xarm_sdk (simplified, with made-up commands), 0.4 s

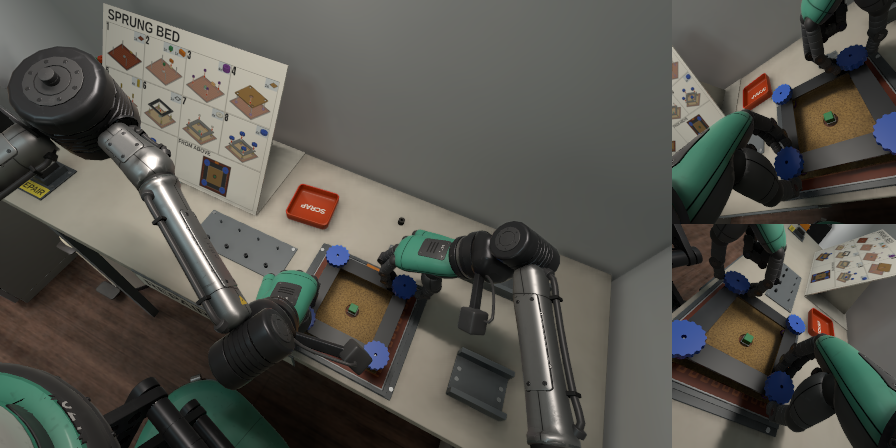R 535 -155 56, 0 1 -100, -16 99 1, 37, tips 15 20 124, 24 71 126, 6 72 125, -10 40 66, -21 39 60. L 382 -64 57, 0 0 -100, -87 -49 0, 39, tips 15 -20 125, 23 -73 125, 6 -73 125, -10 -40 66, -21 -39 59. Base. Camera 257 -211 603, 45 34 -83, 65 -76 4
right.set_servo_cartesian([535.0, -155.1, 56.2, 179.7, -0.1, -170.8])
right.set_gripper_position(329)
right.move_thumb(14.6, 19.5, 124.3)
right.move_index(24.0, 71.2, 125.8)
right.move_middle(6.0, 72.4, 125.4)
right.move_ring(-10.0, 40.5, 65.7)
right.move_little(-21.4, 38.7, 59.9)
left.set_servo_cartesian([382.3, -63.7, 57.0, -179.9, -0.1, -60.5])
left.set_gripper_position(343)
left.move_thumb(15.0, -19.5, 124.7)
left.move_index(23.5, -73.4, 125.3)
left.move_middle(5.9, -73.1, 125.2)
left.move_ring(-9.6, -40.2, 65.7)
left.move_little(-20.8, -38.7, 59.3)
base.move(0.0, 0.0, 0.0)

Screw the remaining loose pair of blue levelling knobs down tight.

right.set_servo_cartesian([535.2, -155.8, 56.4, 180.1, 0.3, -205.9])
right.set_gripper_position(185)
right.move_thumb(15.7, 31.7, 121.7)
right.move_index(23.0, 64.4, 123.6)
right.move_middle(6.1, 66.2, 123.3)
right.move_ring(-10.0, 40.4, 63.2)
right.move_little(-20.9, 38.7, 57.3)
left.set_servo_cartesian([382.1, -62.8, 57.2, -180.2, 0.1, -95.5])
left.set_gripper_position(190)
left.move_thumb(15.2, -29.2, 123.2)
left.move_index(23.1, -68.9, 124.6)
left.move_middle(5.9, -68.6, 124.4)
left.move_ring(-9.5, -40.2, 63.7)
left.move_little(-20.7, -38.7, 58.2)
base.move(-0.1, 0.0, 0.0)
